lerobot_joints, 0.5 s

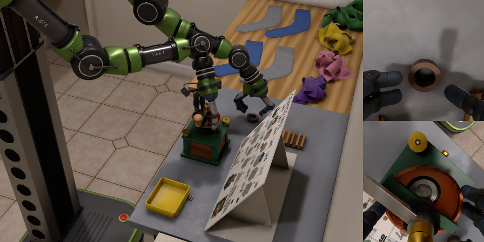R joints -39 27 63 -40 -89 -91, 553 72 147, 0 0 -100, -65 76 0, 90, tips 0 -55 145, 12 53 146, -12 53 146. L joints 7 30 38 18 -30 153, 672 278 33, 0 0 -100, 99 -12 0, 45, tips 0 32 130, 12 -31 131, -12 -31 131. Torso joints 845. Camera 874 -1087 1116, -26 73 -64, 95 32 -1
{"right_j1.pos": -39.2, "right_j2.pos": 27.0, "right_j3.pos": 63.0, "right_j4.pos": -40.1, "right_j5.pos": -88.8, "right_j6.pos": -91.2, "right_grip.pos": 72, "right_thumb_x.pos": 0.0, "right_thumb_y.pos": -54.9, "right_thumb_z.pos": 145.0, "right_index_x.pos": 11.5, "right_index_y.pos": 52.7, "right_index_z.pos": 146.2, "right_middle_x.pos": -11.5, "right_middle_y.pos": 52.5, "right_middle_z.pos": 146.2, "left_j1.pos": 7.2, "left_j2.pos": 30.0, "left_j3.pos": 38.1, "left_j4.pos": 18.3, "left_j5.pos": -30.2, "left_j6.pos": 153.2, "left_grip.pos": 36, "left_thumb_x.pos": 0.0, "left_thumb_y.pos": 31.7, "left_thumb_z.pos": 129.6, "left_index_x.pos": 11.5, "left_index_y.pos": -30.6, "left_index_z.pos": 130.6, "left_middle_x.pos": -11.5, "left_middle_y.pos": -30.5, "left_middle_z.pos": 131.2, "t1.pos": 845.1}

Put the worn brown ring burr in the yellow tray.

{"right_j1.pos": -38.6, "right_j2.pos": 25.9, "right_j3.pos": 74.0, "right_j4.pos": -39.9, "right_j5.pos": -95.8, "right_j6.pos": -97.1, "right_grip.pos": 86, "right_thumb_x.pos": 0.0, "right_thumb_y.pos": -63.3, "right_thumb_z.pos": 145.2, "right_index_x.pos": 11.5, "right_index_y.pos": 62.3, "right_index_z.pos": 146.2, "right_middle_x.pos": -11.5, "right_middle_y.pos": 62.2, "right_middle_z.pos": 146.3, "left_j1.pos": 7.2, "left_j2.pos": 35.5, "left_j3.pos": 23.8, "left_j4.pos": 24.9, "left_j5.pos": -22.0, "left_j6.pos": 145.8, "left_grip.pos": 36, "left_thumb_x.pos": 0.0, "left_thumb_y.pos": 31.9, "left_thumb_z.pos": 129.6, "left_index_x.pos": 11.5, "left_index_y.pos": -30.8, "left_index_z.pos": 130.6, "left_middle_x.pos": -11.5, "left_middle_y.pos": -30.7, "left_middle_z.pos": 131.2, "t1.pos": 845.0}
